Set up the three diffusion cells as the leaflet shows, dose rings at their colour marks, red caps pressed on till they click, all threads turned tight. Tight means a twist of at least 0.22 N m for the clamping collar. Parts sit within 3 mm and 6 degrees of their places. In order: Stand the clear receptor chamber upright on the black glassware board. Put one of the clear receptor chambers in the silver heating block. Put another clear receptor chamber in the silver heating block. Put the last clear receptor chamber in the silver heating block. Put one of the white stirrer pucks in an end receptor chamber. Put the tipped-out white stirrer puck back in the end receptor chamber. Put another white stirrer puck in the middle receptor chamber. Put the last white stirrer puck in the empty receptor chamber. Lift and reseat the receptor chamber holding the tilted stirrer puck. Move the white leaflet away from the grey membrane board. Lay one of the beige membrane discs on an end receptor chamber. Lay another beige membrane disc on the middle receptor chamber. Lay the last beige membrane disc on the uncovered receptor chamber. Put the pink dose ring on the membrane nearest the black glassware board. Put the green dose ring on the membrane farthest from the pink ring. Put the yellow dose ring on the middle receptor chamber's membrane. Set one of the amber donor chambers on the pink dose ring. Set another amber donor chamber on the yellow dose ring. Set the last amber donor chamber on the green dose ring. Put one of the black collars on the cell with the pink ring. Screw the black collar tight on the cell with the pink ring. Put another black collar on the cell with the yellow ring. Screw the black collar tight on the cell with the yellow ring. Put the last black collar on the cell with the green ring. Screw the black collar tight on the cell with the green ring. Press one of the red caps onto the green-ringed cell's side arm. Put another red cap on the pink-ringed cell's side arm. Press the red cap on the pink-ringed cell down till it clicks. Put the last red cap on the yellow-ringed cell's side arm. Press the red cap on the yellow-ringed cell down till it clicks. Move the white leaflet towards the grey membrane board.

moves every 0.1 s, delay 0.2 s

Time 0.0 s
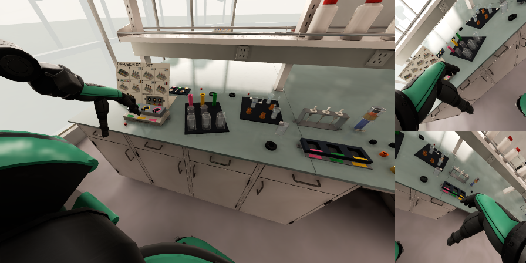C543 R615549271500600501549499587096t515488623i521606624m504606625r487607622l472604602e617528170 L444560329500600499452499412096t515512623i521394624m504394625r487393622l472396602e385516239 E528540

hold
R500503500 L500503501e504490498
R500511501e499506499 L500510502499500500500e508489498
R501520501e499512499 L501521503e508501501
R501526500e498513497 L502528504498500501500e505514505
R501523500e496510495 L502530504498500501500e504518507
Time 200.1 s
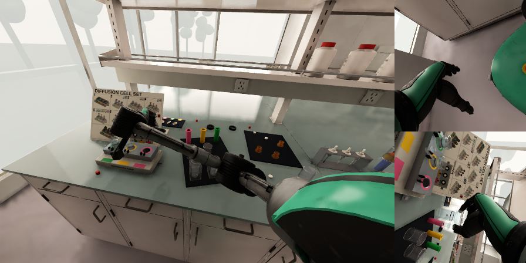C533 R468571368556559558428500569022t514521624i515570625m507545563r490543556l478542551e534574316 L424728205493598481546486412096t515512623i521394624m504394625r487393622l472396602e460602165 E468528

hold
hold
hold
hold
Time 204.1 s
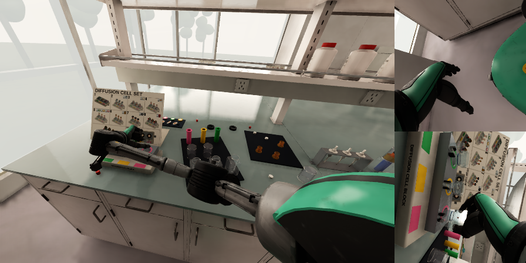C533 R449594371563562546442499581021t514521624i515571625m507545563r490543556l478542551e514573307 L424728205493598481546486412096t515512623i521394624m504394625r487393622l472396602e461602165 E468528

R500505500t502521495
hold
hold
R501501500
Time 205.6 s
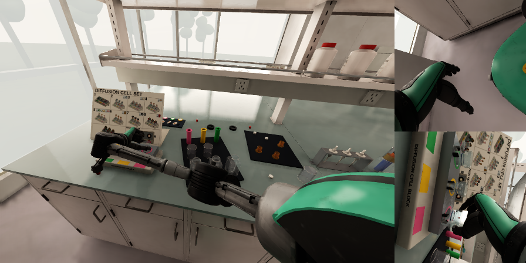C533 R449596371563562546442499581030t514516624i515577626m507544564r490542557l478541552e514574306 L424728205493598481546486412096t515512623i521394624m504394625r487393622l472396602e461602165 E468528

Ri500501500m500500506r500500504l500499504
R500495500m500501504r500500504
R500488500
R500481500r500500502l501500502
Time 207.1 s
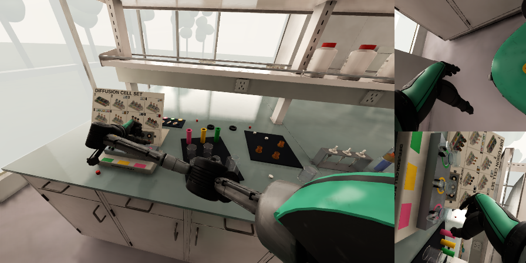C533 R449587371563562546442499581042t515508625i515587626m507544574r490540566l479539559e513571308 L424728205493598481546486412096t515512623i521394624m504394625r487393622l472396602e461602165 E468528

hold
Ri500503499
hold
hold
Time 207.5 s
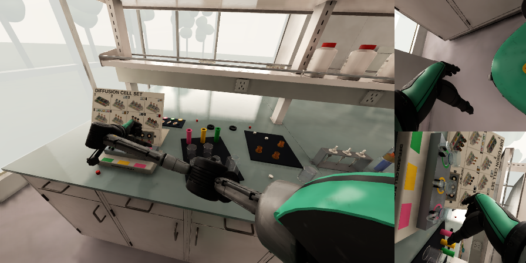C533 R449587371563562546442499581071t515488623i515604624m507544574r490540566l479539559e513571308 L424728205493598481546486412096t515512623i521394624m504394625r487393622l472396602e461602165 E468528

R509492500497500504500t500505501i500499500
R519484500495501507500t500511502i500493502
R535478499494501508500t500514501i500488502e531506514
R546477499494501508500t500512497i500485497
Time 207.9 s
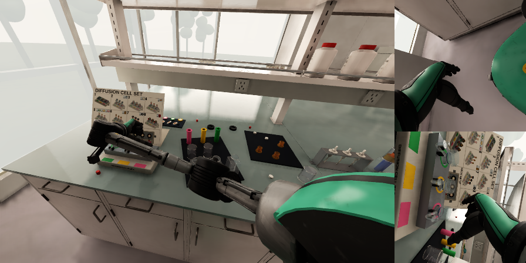C533 R453585371560567544442498581065t515493624i515603624m507544574r490540566l479539559e517572309 L424728205493598481546486412096t515512623i521394624m504394625r487393622l472396602e461602165 E468528

R553477498494501508500t500510492i500489495
R554480498494501507500t500511485i500491488
R554482497494501506500t501510486i501489485
R555483497495501505500t501511490i501490488
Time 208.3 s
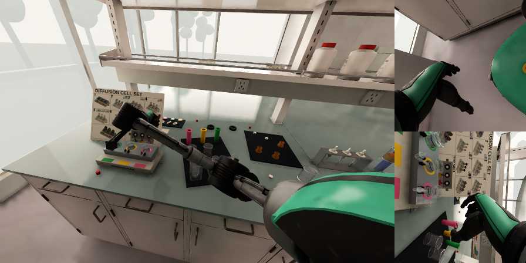C533 R472576370551577538442498582039t515510616i515585619m507544574r490540566l479539559e534577314 L424728205493598481546486412096t515512623i521394624m504394625r487393622l472396602e461602166 E468528

R555484496495501505500t501510496i501490495
R556486496495501504500t501506498i500501500
R556488496496501504500t501507498i500498499m500500498r500501498l500501499
R556490496496502505500t500501500i500496500m499500500r500501500l500500501
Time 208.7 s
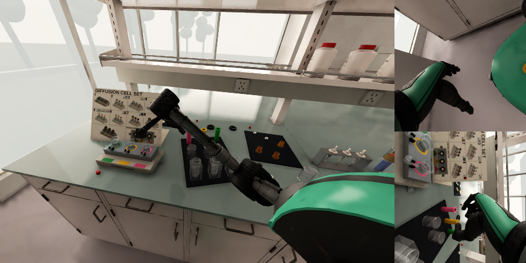C533 R492570368546582534443498582021t516522607i516573608m507544574r490540566l479539559e547579314 L424728205493598481546486412096t515512623i521394624m504394625r487393622l472396602e461602166 E468528

R557492495495502505500i501495500r500500501l500500501
R557493494495501505500t500497501i500499500m500500501
R557495494495501505500t501504499i501495498m500500499r500500499l500500499
R557497494495501505500t500501500i500499500m501500500r500500499l501500500
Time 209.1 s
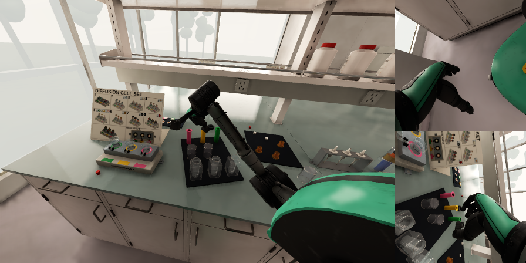C533 R514567365540587528444498583018t517524606i517570608m506544574r490540566l478539560e563582311 L424728205493598481546486412096t515512623i521394624m504394625r487393622l472396602e461602166 E468528

R557501493495501505500t500502499i500497499l501500500e544501477
R557504493495501505500t500498501i500502501m500500501r500500501e552495472
R557506492495501506500t500499500e550494466
R556508492495501506500e539500463
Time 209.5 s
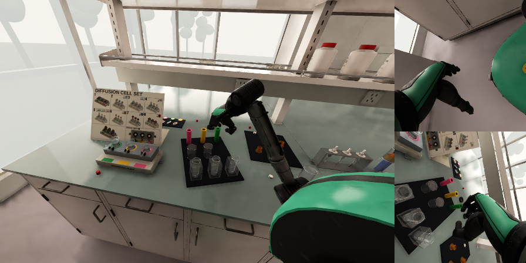C533 R540566362532592522445499583015t517525606i517568607m507543574r490540566l479539559e585583299 L424728205493598481546486412096t515512623i521394624m504394625r487393622l472396602e461602165 E468528

R554513491495501506500e527506460
R553517491495501506500e516512461
R551521491495501506500e505516463
R549526490495501506500
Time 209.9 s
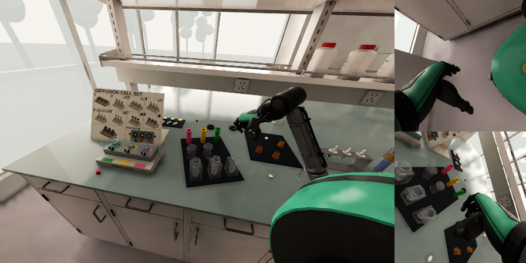C533 R562572358523596516445499584017t517525606i517569608m506543574r490540566l479539560e596586283 L424728205493598481546486412096t515512623i521394624m504394625r487393622l472396602e461602166 E468528

R546531491495501506500
R542537491495501507500
R538541492495501507500
R534544493495501506500
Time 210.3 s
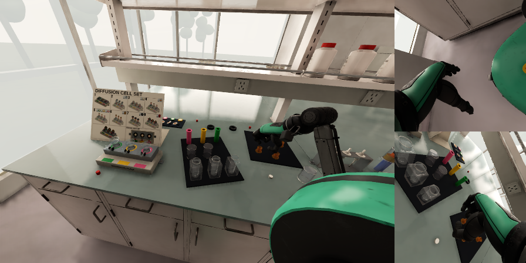C533 R581584353513599509446499584017t517525606i517569608m506543574r490540566l479539560e594593269 L424728205493598481546486412096t515512623i521394624m504394625r487393622l472396602e461602166 E468528

R530546494495501506500
R526546495496501506500
R520540496497501504500
R514530497497501503500
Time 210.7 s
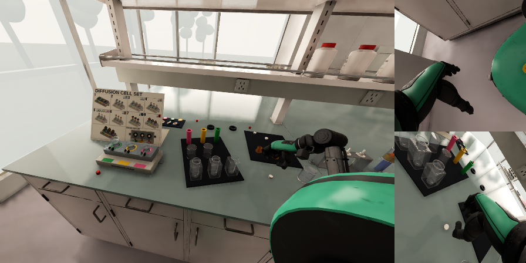C533 R594603350503600503447499585017t517525606i517569608m506543574r490540566l479539560e590597261 L424728205493598481546486412096t515512623i521394624m504394625r487393622l472396602e461602166 E468528

R508518499
R504509500
R501504500500500500500
hold
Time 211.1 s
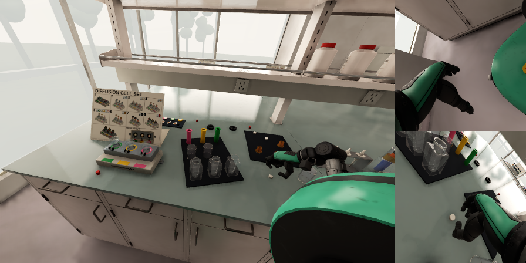C533 R598612349500600500448500585017t517525606i517569608m506543574r490540566l479539560e589598259 L424728205493598481546486412096t515512623i521394624m504394625r487393622l472396602e461602166 E468528

hold
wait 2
R497504500
R495510500
R495515500
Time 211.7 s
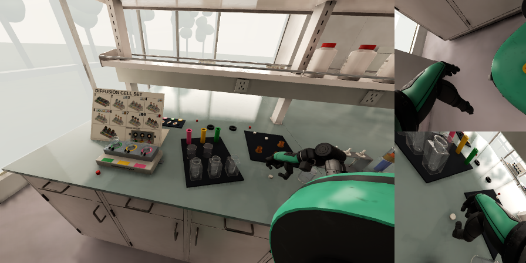C533 R597613349500600500448500585017t517525606i517569608m506543574r490540566l479539560e589598258 L424728205493598481546486412096t515512623i521394624m504394625r487393622l472396602e461602166 E468528

R497517501
R499515501
R500511500
R500507500
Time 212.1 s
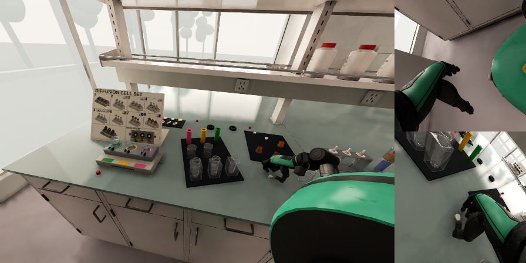C533 R596620350500600500448500585017t517525606i517569608m506543574r490540566l479539560e587599256 L424728205493598481546486412096t515512623i521394624m504394625r487393622l472396602e461602166 E468528

R500504500
hold
hold
Rt500505500i500495500
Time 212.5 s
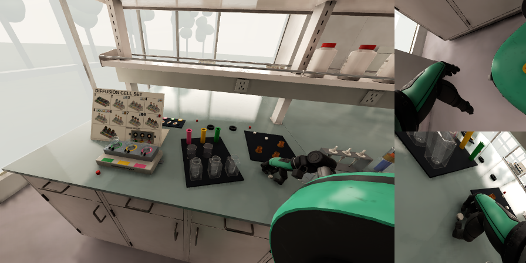C533 R596622350500600500448500585017t517525606i517569608m506543574r490540566l479539560e587600256 L424728205493598481546486412096t515512623i521394624m504394625r487393622l472396602e461602166 E468528

hold
Ri500495500
Ri501495500
Ri501495500
Rt501502500i501495500
